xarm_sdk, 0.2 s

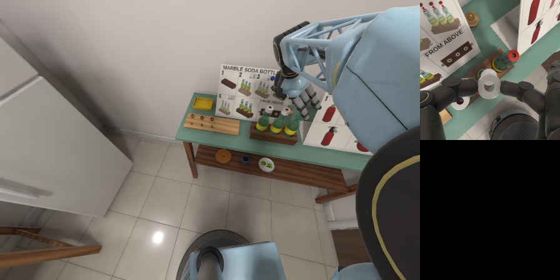R 355 723 266, 47 16 -87, 49 -86 11, 28, tips 0 -28 157, 30 102 174, 0 23 159, -30 99 175. Base. Head 83 55. Camera -51 275 676, 7 56 -82, 99 -12 0
arm.set_servo_cartesian([355.0, 723.1, 265.5, 172.8, -29.3, 33.1])
arm.set_gripper_position(159)
arm.move_thumb(0.0, -28.2, 157.4)
arm.move_index(30.3, 101.7, 174.1)
arm.move_middle(0.0, 23.5, 158.6)
arm.move_ring(-30.3, 99.1, 174.9)
base.move(0.0, 0.0, 0.0)
head.move(83.4, 55.5)

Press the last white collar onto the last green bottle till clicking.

arm.set_servo_cartesian([385.5, 698.4, 244.0, 172.8, -29.2, 33.6])
arm.set_gripper_position(77)
arm.move_thumb(0.0, -10.4, 147.6)
arm.move_index(30.3, 108.4, 169.2)
arm.move_middle(0.0, -3.7, 144.6)
arm.move_ring(-30.3, 98.7, 175.1)
head.move(83.2, 55.5)
